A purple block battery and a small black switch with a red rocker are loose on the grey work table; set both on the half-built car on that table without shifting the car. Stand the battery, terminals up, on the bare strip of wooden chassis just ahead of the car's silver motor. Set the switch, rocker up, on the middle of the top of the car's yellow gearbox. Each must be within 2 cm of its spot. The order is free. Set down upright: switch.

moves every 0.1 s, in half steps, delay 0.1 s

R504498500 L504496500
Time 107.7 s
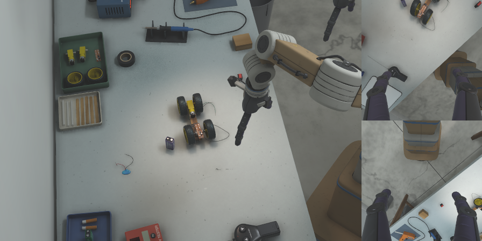C555 R606832573500600500440500420126t500426646i500574647e654755599 L538838486500600500560500580126t500575646i500426647e575749449

L502496500
L500496498502496502500
L495498492506488502500
L491498487510482503500
L487500483514476503500e506514467
L482502479516468503500e507518461
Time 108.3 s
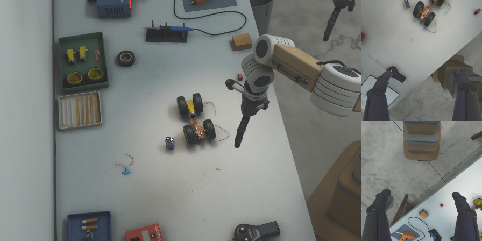C555 R606832572500600500440500420126t500426646i500574647e654755599 L536838485499600504554497584126t500575646i500426647e576751445

R504498502 L480504477520460502500e509528453
L478510478526456502500e512538445
L476516480530452500500e512548441
L479524486534448495500e512560441
L479534494538444493500e512572443
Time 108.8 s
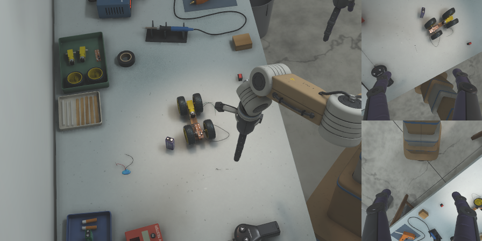C555 R606832573500600500440500420126t500426646i500574647e654755599 L529841480493597524520477595126t500575646i500426647e579760430

L480540505541442489500e512584447
L484546521545444485500e507598459
L487556537545448481500
L487558547541458481500
Re498502494 L492556555533472483500e492600505
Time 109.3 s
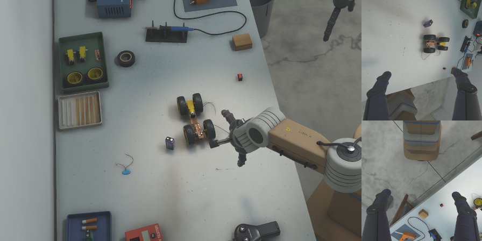C555 R606832572500600500440500420126t500426646i500574647e654755599 L523853484485583554467444576126t500575646i500426647e581784418

L497554566525484486500e482596523
L500546586519494491500e473584540
L506542606517500491500e466574555
L512534627513506491500e459564573
L519524645510510493500e453550590
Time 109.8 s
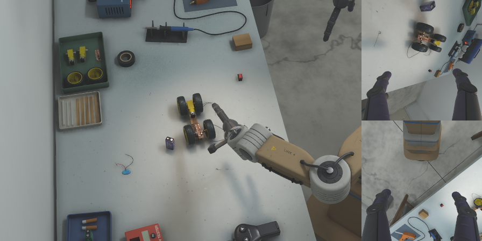C555 R606832573500600500440500420126t500426646i500574647e654755599 L522868505488570570449435556126t500575646i500426647e576807425

L528516662506516496500e448534608
L535504666498520498500e449512622
L539488666492522505500e452492634
L540474657487524513500e458470640
L539466643480524522500e470450641
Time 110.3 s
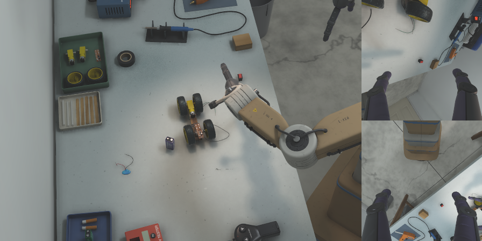C555 R606832573500600500440500420126t500426646i500574647e654755599 L530872548502569572456435563126t500575646i500426647e563814455

L542472627474522526500e485442646
L548486609472516524500e503446640
L553498588470510522500
L551508566468506522500
L543514543464504525500
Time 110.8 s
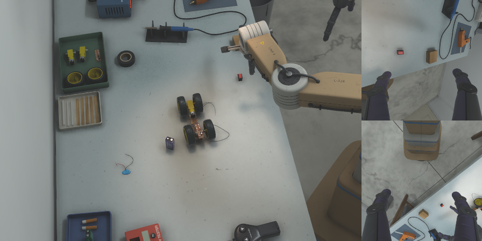C555 R606832573500600500440500420126t500426646i500574647e654755599 L540868578500582557480444581126t500575646i500426647e561801491

L529518516460502527500e550462605
L512514493458500531500e555462590
L494502478460496533500e556472580
L484488475464494533500e558474574
L478476476470492532500e557478560
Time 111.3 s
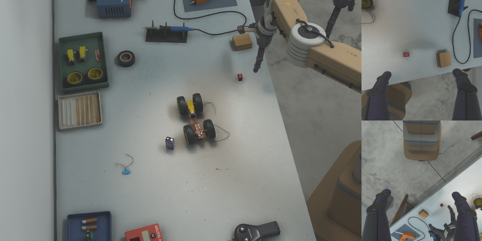C555 R606832573500600500440500420126t500426646i500574647e653755598 L545872583476595522493475597126t500575646i500426647e573792516

L477464482476492532500e550482550
Re498502502 L479460486482494529500e545486541
L483462487486494525500
L485462491492494521500
L494478494493496515500
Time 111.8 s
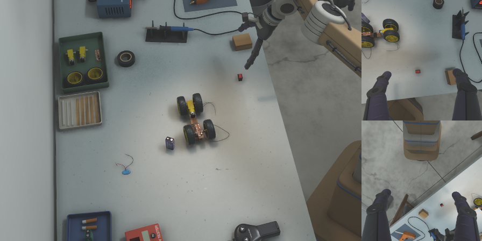C555 R606832573500600500440500420126t500426646i500574647e654755598 L538864578452588503492492599126t500575646i500426647e585786528

L496482496497498510500
hold
hold
hold
hold
hold
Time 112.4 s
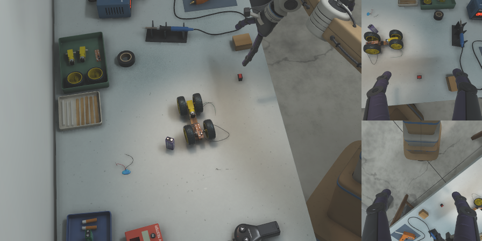C555 R606832573500600500440500420126t500426646i500574647e653755598 L536860578444583499490494599126t500575646i500426647e587786530

L506496494
L508494493
hold
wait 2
R504502500 L504502498
R504514500e492528505 L504512498e504520506
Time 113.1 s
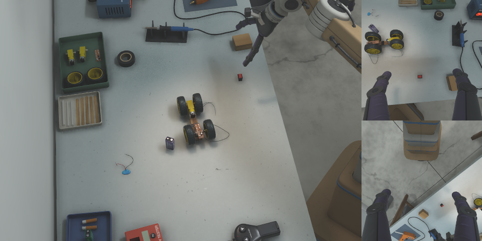C555 R606832573500600500440500420126t500426646i500574647e653755599 L536860577444583499490494599126t500575646i500426647e586785529

R504528500e490548505 L502528498e502536504
R504544500e492556505 L502544496e500550504
R502552500e492554505 L502552496500500500500e500554504
R502542500e496544502 L504542498e500548504
R504536498e498540500 L504536498e500544504
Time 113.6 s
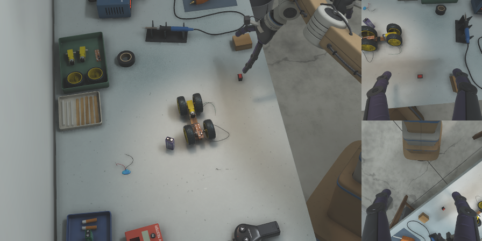C555 R606842573500600500440500420126t500426646i500574647e652766600 L536870577444583499490495599126t500575646i500426647e586794530

R504540498e496544502 L504538496e498546502
R504534500e496540502 L504532498e498542502
R504532500e498536502 L502530498e498540502
R504534500e498538500 L502532498e498542502
R502532500e498540500 L504532496e496542502
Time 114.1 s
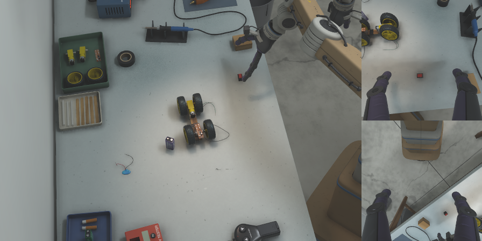C555 R607852573500600500440500420126t500426646i500574647e651776601 L536880577444583499490495599126t500575646i500426647e585804530

R502518500e500530498 L502518498e496532500
L502504498
hold
hold
hold
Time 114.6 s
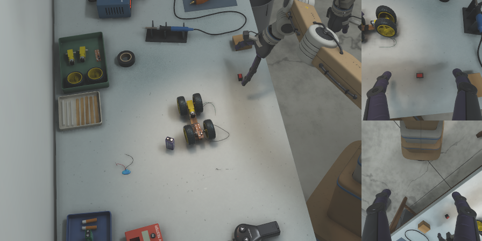C555 R606857573500600500440500420126t500426646i500574647e651782601 L536884577444583499490494599126t500575646i500426647e583810529

hold
L504504498t500492500i500508500
L504510496t500488500i500512500
L504516496t500489500i500511500
L504522496t500492500i500511500
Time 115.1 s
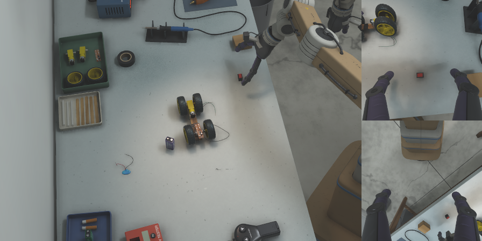C555 R606857573500600500440500420126t500426646i500574647e651782601 L536886577444583499490495599121t500569646i500431647e583811529

L504528496500498500500t500494500i500511500
L504528496t500495500i500511500
L504526496t500494500i500511500
L502524496t500493500i500511500
L502518496t500492500i500511500
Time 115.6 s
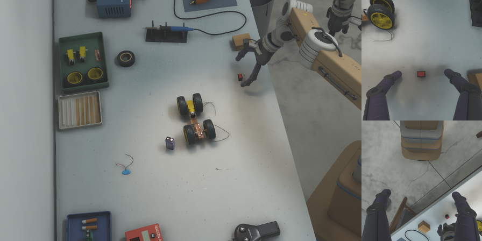C555 R607857573500600500440500420126t500426646i500574647e651782601 L536894577444583498489495599088t500555646i500450647e584816530

L504514498t500492500i500511500
L504508498t500492500i500512500
L504506498t500492500i500512500
L502506496t500493500i500506500
L502506498t500489500i500506500
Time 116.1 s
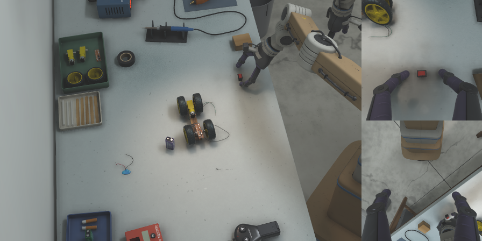C555 R607857573500600500440500420126t500426646i500574647e651782601 L536898577444583498489495599058t500543646i500468647e584819530

Lt500488500i500504500
L504498498t500495499i500502499
Lt500493498i500515496
Lt500485495i500527491
Lt500478493i500533486
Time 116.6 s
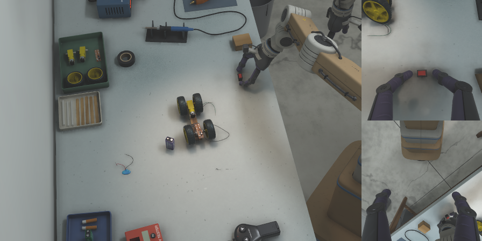C555 R606857573500600500440500420126t500426646i500574647e651782601 L536899576444583498489495599038t500530646i500476646e584819530

Lt500502502i500489503
Lt500506503i500481506
L502496498t500507503i500479506
Lt500503501i500491502
L502496498t500500499i500498500
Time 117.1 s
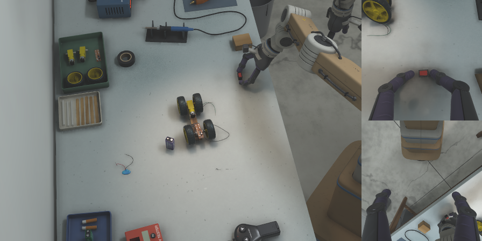C555 R607857573500600500440500420126t500426646i500574647e651782601 L536899577444583498489495599035t500526646i500475647e584819530

Lt500499500
Lt500499500
L504498500t500488500i500512500
L502498504t500488500
L502498504t500492500i500509500
Lt500496499i500507498
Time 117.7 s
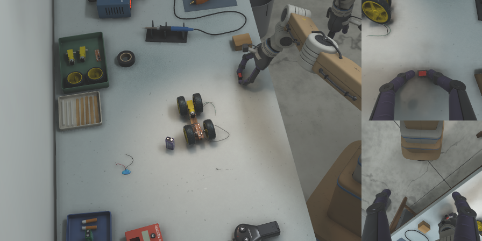C555 R607857573500600500440500420126t500426646i500574647e651782601 L536899577444583498489495599020t500517646i500480647e585820531

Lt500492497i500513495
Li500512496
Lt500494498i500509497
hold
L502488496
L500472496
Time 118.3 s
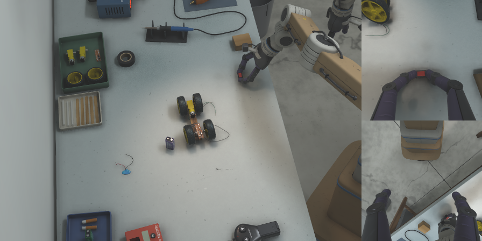C555 R607857573500600500440500420126t500426646i500574647e651782601 L536899577444583498489495599015t500515646i500484646e586820531

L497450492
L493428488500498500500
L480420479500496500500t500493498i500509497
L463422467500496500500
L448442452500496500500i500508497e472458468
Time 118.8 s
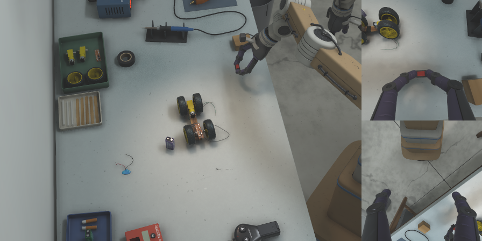C555 R607857573500600500440500420126t500426646i500574647e651782601 L533885575444583498488494599015t500515646i500484646e582810528

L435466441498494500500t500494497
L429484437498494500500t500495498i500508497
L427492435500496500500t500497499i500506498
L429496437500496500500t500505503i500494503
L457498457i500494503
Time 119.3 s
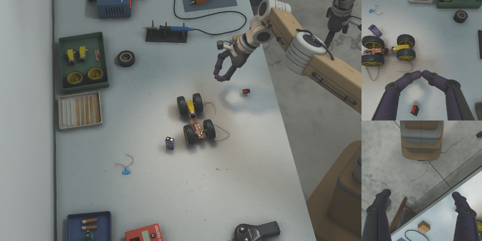C555 R606857573500600500440500420126t500426646i500574647e651782601 L513877559444583495483495598000t500508644i500493643e572804517

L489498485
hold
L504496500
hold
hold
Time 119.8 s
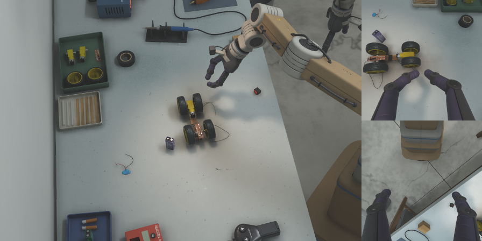C555 R606857573500600500440500420126t500426646i500574647e651782601 L509877555444583494482495598009t500513646i500487646e570804513

hold
hold
L524496502t500507500i500493501
L544496505502500498500t500513500i500487501
L552496504505494488500
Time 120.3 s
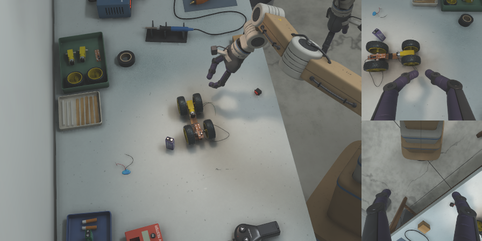C555 R606857573500600500440500420126t500426646i500574647e651782601 L511877556444583494482495598013t500515647i500486646e570804513

L550498504510490477500i500493500
L546498505512486471500e506484502
L540496501514486467500e506480504
L538494503515486465500e504484502
L536496503515486465500
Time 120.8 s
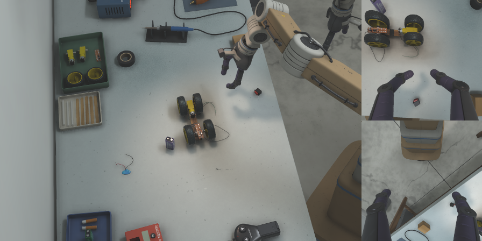C555 R606857573500600500440500420126t500426646i500574647e651782601 L524877557466594499470490595035t500526646i500475647e570799511

L536498501514486467500
L536498501516484467500
L538500501516484467500e493504490
L538502501513486465500
L536504501514486467500
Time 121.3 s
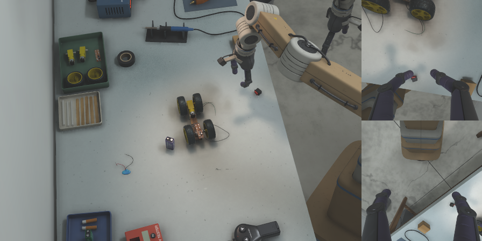C555 R606857573500600500440500420126t500426646i500574647e651782601 L533878558492599508456489589035t500526646i500474647e568798507

L536508501516486467500
L536510501516484467500
L536512499516484467500
L534518499515486465500
L532522500516486467500
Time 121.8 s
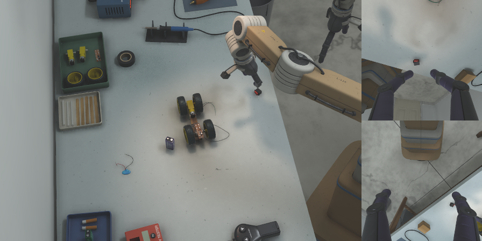C555 R606857573500600500440500420126t500426646i500574647e651782601 L543881559523594524440495580035t500526646i500474647e563804502

L530526502512488475500
L526524500509492483500
L518514499
L510504499502500496500
hold
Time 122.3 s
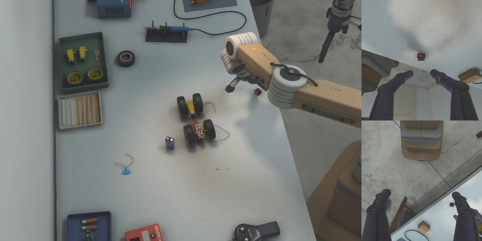C555 R606857573500600500440500420126t500426646i500574647e651782601 L549887560537587533434499575035t500526646i500474647e560812497

hold
L504496498
hold
L506506498
L506526500500498500500
L506540500
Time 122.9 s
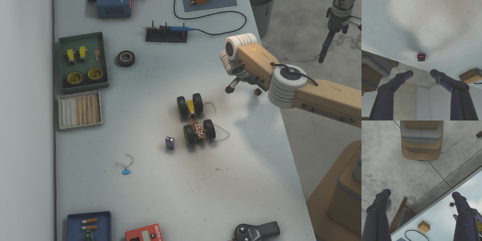C555 R606857573500600500440500420126t500426646i500574647e651782601 L549887560538586533434500575035t500526646i500474647e560813497

L504548498
L504542498500498502500
L504526500
L506512500
L506504500
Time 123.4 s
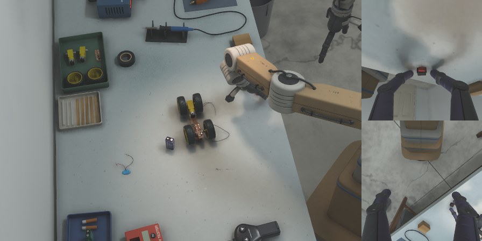C555 R606857573500600500440500420126t500426646i500574647e651782601 L549898560537586534433500574035t500526646i500474647e561820498

hold
hold
Lt500487500i500512500
hold
Lt500497499i500505499
Lt500492497i500512496
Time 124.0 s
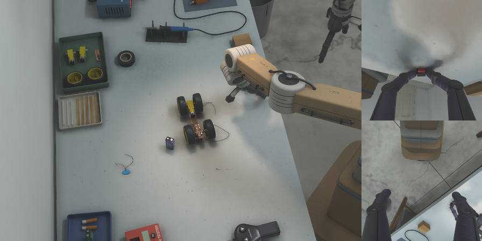C555 R606857573500600500440500420126t500426646i500574647e651782601 L549899560537586534433500574017t500516647i500483647e561820498

Lt500487495i500518493
L504498498t500489496i500514495
Lt500492497i500511496
Lt500491497i500513495
Lt500490496i500515494
L504494498t500488495i500517493
